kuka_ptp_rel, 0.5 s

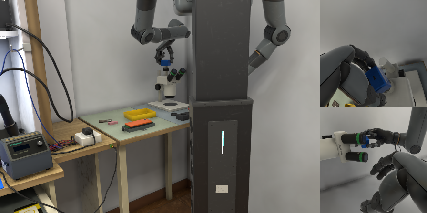R joints 20 27 -92 73 -84 -80 98, 428 -5 961, 90 -21 -38, 43 60 68, 60, tips 16 8 124, 27 85 125, 6 85 125, -13 40 66. L joints 32 19 -40 82 4 -99 99, 611 182 1042, -4 -12 -99, -50 -86 13, 56, tips 17 -10 124, 27 -81 124, 6 -84 125, -13 -40 66. Torso joints 894. Base. Camera -1078 252 1178, 97 -2 -24, -2 -100 -2

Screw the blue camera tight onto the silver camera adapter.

L: PTP_REL {A1 -0.34, A2 1.05, A3 -0.38, A4 1.25, A5 0.68, A6 1.22, A7 -2.99}
L: GRIP(43.3)
L: SET_thumb({thumb_x 0.1, thumb_y -5.9, thumb_z 0.0})
L: SET_index({index_x 0.4, index_y -0.2, index_z 0.6})
L: SET_middle({middle_x 0.0, middle_y 7.8, middle_z 0.1})
